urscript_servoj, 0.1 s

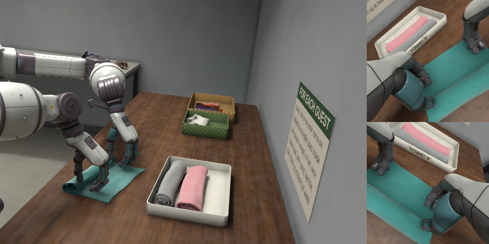R joints 136 50 -105 116 71 -71 77, 710 -150 841, -23 9 -97, 97 -10 -24, 32, tips 21 32 153, 30 84 154, 6 84 154. L joints 120 37 -84 105 70 -76 54, 747 28 842, -25 0 -97, -93 28 24, 32, tips 21 -32 153, 30 -84 155, 6 -85 154. Torso joints 292. Base. Camera 1093 -1069 1402, -10 94 -33, 99 14 9
servoj([2.3747, 0.8756, -1.8336, 2.0189, 1.2412, -1.2387, 1.3523]) # right
rq_move(186) # right
set_thumb([0.021, 0.032, 0.153]) # right
set_index([0.030, 0.084, 0.154]) # right
set_middle([0.006, 0.084, 0.154]) # right
servoj([2.0879, 0.6528, -1.4724, 1.8327, 1.2181, -1.3258, 0.9423]) # left
rq_move(186) # left
set_thumb([0.021, -0.032, 0.153]) # left
set_index([0.030, -0.084, 0.155]) # left
set_middle([0.006, -0.085, 0.154]) # left
set_torso([0.292])
set_base([0.000, 0.000, 0.0000])

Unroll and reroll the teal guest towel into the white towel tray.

servoj([2.4030, 0.8693, -1.8741, 2.0624, 1.1313, -1.2376, 1.4225]) # right
set_middle([0.006, 0.085, 0.154]) # right
servoj([2.0923, 0.6655, -1.4883, 1.8859, 1.1128, -1.3044, 1.0002]) # left
rq_move(187) # left
set_index([0.030, -0.085, 0.155]) # left
set_base([0.000, 0.000, 0.0001])
